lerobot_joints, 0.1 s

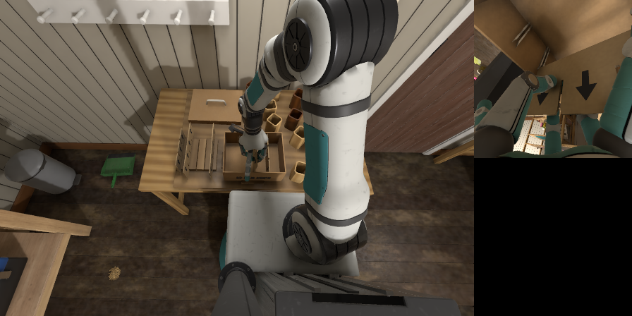R joints -23 28 128 1 42 109, 355 132 145, -30 -11 -95, 7 -99 10, 1, tips 0 -5 144, 111 -36 130, 6 8 148, -6 9 148, -104 -33 136. Torso joints 759. Base. Camera 3 190 902, 42 2 -91, 4 -100 0
{"j1.pos": -23.3, "j2.pos": 28.3, "j3.pos": 127.9, "j4.pos": 1.2, "j5.pos": 42.1, "j6.pos": 108.9, "grip.pos": 1, "thumb_x.pos": 0.0, "thumb_y.pos": -4.8, "thumb_z.pos": 144.3, "index_x.pos": 110.9, "index_y.pos": -35.9, "index_z.pos": 129.7, "middle_x.pos": 6.0, "middle_y.pos": 8.2, "middle_z.pos": 148.3, "ring_x.pos": -6.0, "ring_y.pos": 8.6, "ring_z.pos": 148.0, "little_x.pos": -104.0, "little_y.pos": -33.5, "little_z.pos": 135.9, "t1.pos": 758.8, "forward.pos": 0.0, "left.pos": 0.0, "turn_left.pos": 0.0}

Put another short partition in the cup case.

{"j1.pos": -23.7, "j2.pos": 28.3, "j3.pos": 127.0, "j4.pos": 0.7, "j5.pos": 44.4, "j6.pos": 110.3, "grip.pos": 0, "thumb_x.pos": 0.0, "thumb_y.pos": 9.8, "thumb_z.pos": 134.3, "index_x.pos": 111.1, "index_y.pos": -36.2, "index_z.pos": 130.0, "middle_x.pos": -1.2, "middle_y.pos": -3.5, "middle_z.pos": 140.8, "ring_x.pos": 1.1, "ring_y.pos": -3.1, "ring_z.pos": 140.5, "little_x.pos": -104.4, "little_y.pos": -33.5, "little_z.pos": 135.7, "t1.pos": 758.8, "forward.pos": 0.1, "left.pos": -0.2, "turn_left.pos": 0.0}
